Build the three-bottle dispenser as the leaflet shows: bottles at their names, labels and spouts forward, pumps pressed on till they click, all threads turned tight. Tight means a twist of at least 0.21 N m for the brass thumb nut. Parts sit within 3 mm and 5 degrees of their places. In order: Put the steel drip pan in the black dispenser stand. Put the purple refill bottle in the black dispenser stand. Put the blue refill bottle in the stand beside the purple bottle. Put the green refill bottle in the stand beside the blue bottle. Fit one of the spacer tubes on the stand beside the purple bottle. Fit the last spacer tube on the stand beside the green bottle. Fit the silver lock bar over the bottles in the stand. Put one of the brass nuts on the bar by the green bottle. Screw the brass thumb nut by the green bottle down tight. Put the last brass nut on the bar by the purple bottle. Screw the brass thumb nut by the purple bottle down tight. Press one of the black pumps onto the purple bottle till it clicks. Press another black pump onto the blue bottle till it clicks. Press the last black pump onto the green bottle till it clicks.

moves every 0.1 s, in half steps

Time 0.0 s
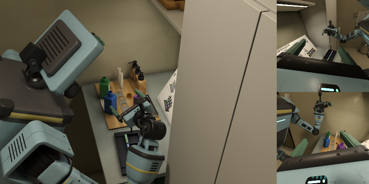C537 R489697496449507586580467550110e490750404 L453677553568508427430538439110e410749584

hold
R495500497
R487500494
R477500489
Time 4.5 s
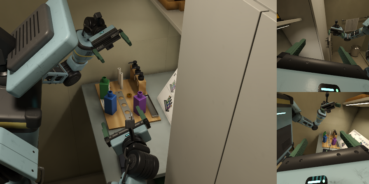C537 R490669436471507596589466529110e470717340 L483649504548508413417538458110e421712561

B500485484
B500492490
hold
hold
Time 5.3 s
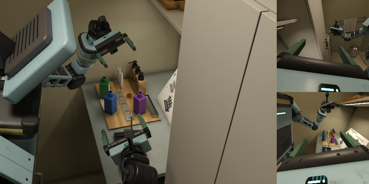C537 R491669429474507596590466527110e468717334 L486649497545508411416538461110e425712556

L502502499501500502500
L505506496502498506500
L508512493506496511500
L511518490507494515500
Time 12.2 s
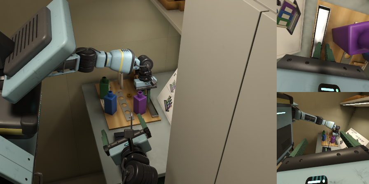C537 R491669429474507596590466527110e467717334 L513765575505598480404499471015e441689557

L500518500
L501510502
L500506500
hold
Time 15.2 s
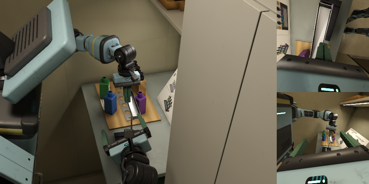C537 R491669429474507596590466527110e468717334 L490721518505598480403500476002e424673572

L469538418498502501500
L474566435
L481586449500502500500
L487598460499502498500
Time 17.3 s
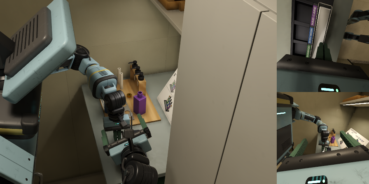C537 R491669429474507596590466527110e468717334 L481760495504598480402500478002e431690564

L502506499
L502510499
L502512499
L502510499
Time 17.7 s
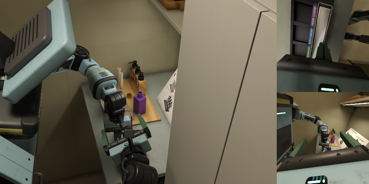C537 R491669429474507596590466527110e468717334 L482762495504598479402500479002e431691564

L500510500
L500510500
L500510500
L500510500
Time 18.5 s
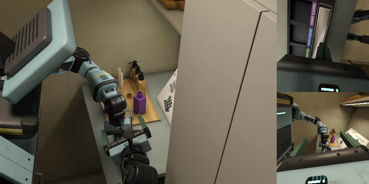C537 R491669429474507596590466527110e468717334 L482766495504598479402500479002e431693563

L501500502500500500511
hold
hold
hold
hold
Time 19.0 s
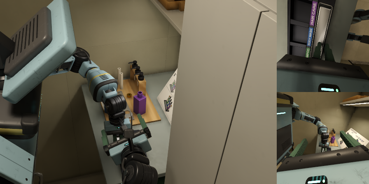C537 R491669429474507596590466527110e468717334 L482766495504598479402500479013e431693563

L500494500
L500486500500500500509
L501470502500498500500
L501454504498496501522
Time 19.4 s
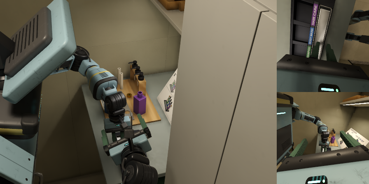C537 R491669429474507596590466527110e468717334 L482761495505598478402500478029e431692564

L503434509497492499500
L504418520496486499510
L510408530493478498500
L513408540491474497508
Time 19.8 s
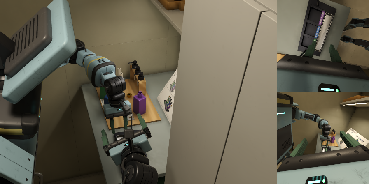C537 R491669429474507596590466527110e468717334 L484743501509596475406500465052e427685568

L516420556491472497500
L521438571491470497500
L526460586490468495500e447470524
L532480597491468492500
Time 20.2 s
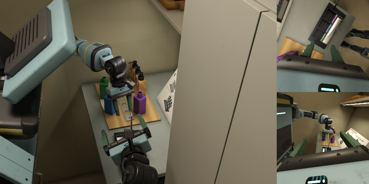C537 R491669429474507596590466527110e468717334 L488731514517594472415500447054e416677574

L533494605492468494500
L534498609492470494503
L533500611493470492500
L533500613493468492500
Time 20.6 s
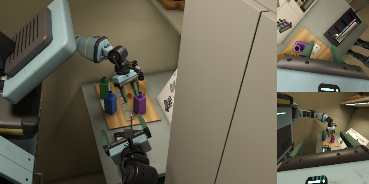C537 R491669429474507596590466527110e468717334 L496730542531591472432500426057e406676577

L531498606493470492500
L528498590496476493500
L521500569496482495500
L515500546499486496500
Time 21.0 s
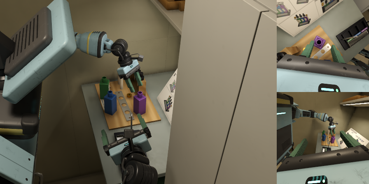C537 R491669429474507596590466527110e468717334 L501730560539588474446499416057e404675578

L508500525499492498500
L503500508
hold
L500500500
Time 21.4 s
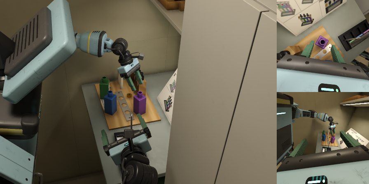C537 R491669429474507596590466527110e468717334 L502730562540588475448500415057e404676578

L500500500500500500484
L502506499
L505516496
L508530493
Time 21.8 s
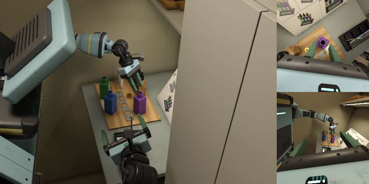C537 R491669429474507596590466527110e468717334 L503733561540588475448500415041e404676577

L512538492
L513538494e518506496
L511532494
L509522495
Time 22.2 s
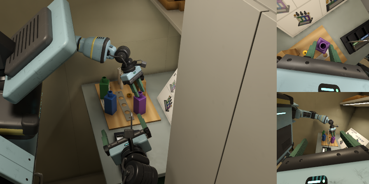C537 R491669429474507596590466527110e468717334 L505740560540588475448500415041e407678577

L505514496
L504506499
hold
hold
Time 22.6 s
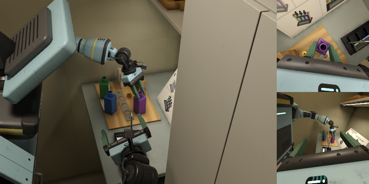C537 R491669429474507596590466527110e468717334 L506741560540588475448500415041e408679576

L500500500500500500460
hold
hold
hold
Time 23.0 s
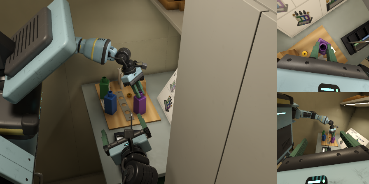C537 R491669429474507596590466527110e468717334 L506741560540588475448500415023e409679576

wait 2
L499492498
L498480494500498500500
L499460485502492499500
L501442470500486500500
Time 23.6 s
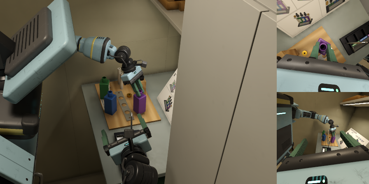C537 R491669429474507596590466527110e468717334 L506737558541588476450500413023e408677577

L499428454500480500500
L501418439500474500500
L502412430500470500500
L500414424500466500500
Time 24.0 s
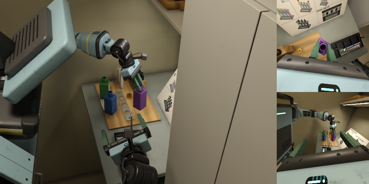C537 R491669429474507596590466527110e468717334 L506719545545588485467501406023e408673577

L501422420500466500500
L501436413498466501500
L500456405498464501500e568484477
L500476399500464500500
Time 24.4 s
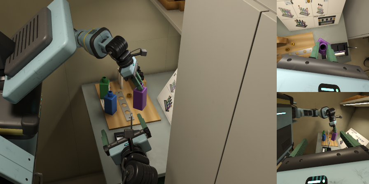C537 R491669429474507596590466527110e468717334 L506705526548588497493500400023e420670573

L500500397500466500500
L500524399498466501500
L500546405498466501500
L500564411500466500500
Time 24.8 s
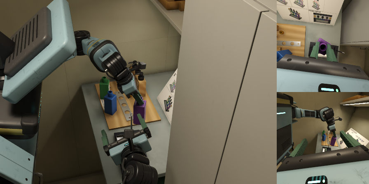C537 R491669429474507596590466527110e468717334 L506710504547588510519501402023e440672562

L500576416500466500500
L499580420500466500500e568542425
L498574431500470500500e556540429
L499564441499474498500e542538436
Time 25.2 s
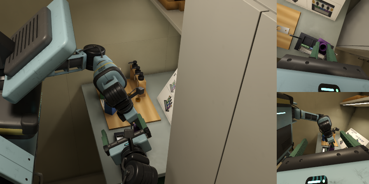C537 R491669429474507596590466527110e468717334 L506724488543588520540501409023e455682546

L499546458497482499500
L498526473498490501500
L498516488501494502500
L501506496500498500500
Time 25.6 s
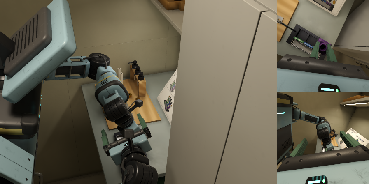C537 R491669429474507596590466527110e468717334 L506734480541588526552501414023e459686538

hold
hold
hold
L501502502
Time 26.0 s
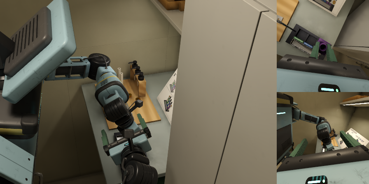C537 R491669429474507596590466527110e468717334 L506734480541588525552501414023e459687539

L501506502
L501508502
L500510500
L500510500
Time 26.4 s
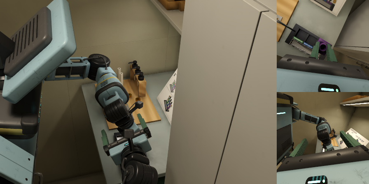C537 R491669429474507596590466527110e468717334 L506736480541588525552501414023e458687539

L500512500
L500512500
L498510501
L500510500
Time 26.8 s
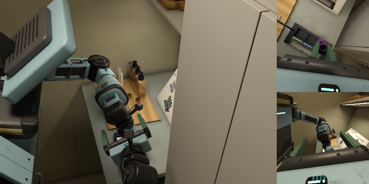C537 R491669429474507596590466527110e468717334 L506738480541588525551501414023e458689539

L500510500
L500512500
L500510500
hold
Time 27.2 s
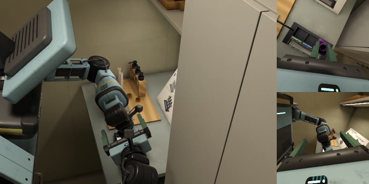C537 R491669429474507596590466527110e468717334 L506740480541588525552501414023e458690539

hold
L500500500500500500512
hold
hold
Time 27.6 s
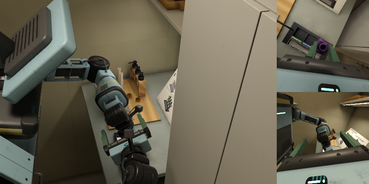C537 R491669429474507596590466527110e468717334 L506740480541588525552501414035e458690539

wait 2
L497494499
L495488497500500500504
L491474499
L485462501502502499505
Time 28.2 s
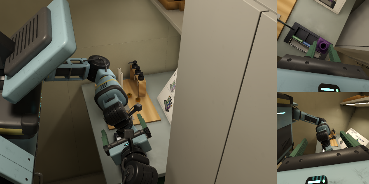C537 R491669429474507596590466527110e468717334 L505738480541588525552501414039e458689539

L478454516501504497500
L469454533500506500505
L464460556502510499500
L461470578501514497504
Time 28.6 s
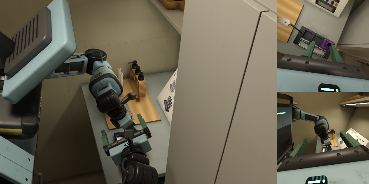C537 R491669429474507596590466527110e468717334 L500729485543587524548501412049e453684547

L456484590501516497500e414474592
L454492595501514496500e399474590
L454496597503514495500
L454498597503516497500
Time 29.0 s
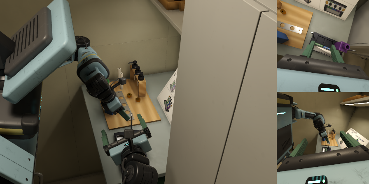C537 R491669429474507596590466527110e468718334 L489725508548585519537500407053e431679567

L454498597501516497500
L454502597501516497503
L453506600501516496500
L455508599501514496500
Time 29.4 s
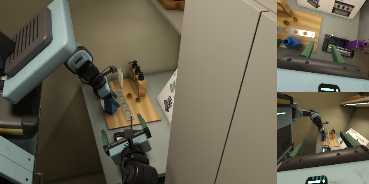C537 R491669429474507596590466527110e468717334 L479725529553584514524500403056e398673579

L454512597501514497500
L454514595501516497500
L458514590501514496500
L464514577501512496500e417474479
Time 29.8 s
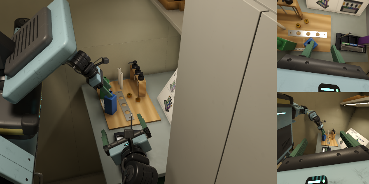C537 R491669429474507596590466527110e468717334 L468728550556582508513501401056e370664577

L473512558501510497500
L483506539501506497500
L490506520500504500500
hold
